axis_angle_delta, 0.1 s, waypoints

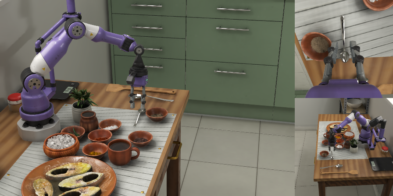R 329 162 60, 0 -21 -98, -100 1 0, 26. Camera 759 -1413 897, -22 87 -44, 97 23 -2

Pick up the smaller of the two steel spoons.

position: 0.1 -0.1 0.0; rotation: 0.71 -0.29 -0.64 0.2
